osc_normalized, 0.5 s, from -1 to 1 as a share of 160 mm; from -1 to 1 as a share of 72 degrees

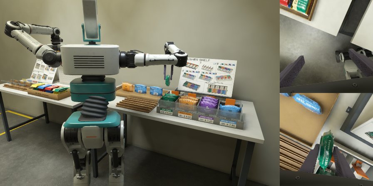R 330 -549 201, 0 -1 -100, -18 -98 1, 40. L 396 332 292, 0 0 -100, 0 -100 0, 128. Base. Camera -1118 -205 531, 95 -8 -30, -7 -100 2

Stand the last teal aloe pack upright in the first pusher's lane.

[-0.405, -0.065, 0.015, 0.001, 0.002, 0.488, 0.41, 0.000, 0.000, 0.000, 0.000, 0.000, 0.000, -1.00, 0.000, 0.000, 0.000]
